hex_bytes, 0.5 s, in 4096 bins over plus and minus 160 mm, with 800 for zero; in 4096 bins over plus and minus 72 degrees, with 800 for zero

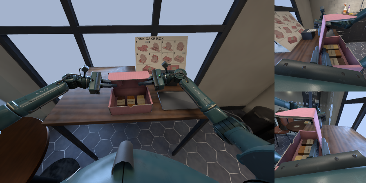R 17 302 412, -98 19 -2, -8 -31 95, 11. L -123 305 400, 97 20 16, 8 34 -94, 11. Base. Head -6 42. Camera 1262, 0 67 74, 100 0 0

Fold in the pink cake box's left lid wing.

7816988127377FD470E9B78595B81F8B7800B61EA0800800800800800
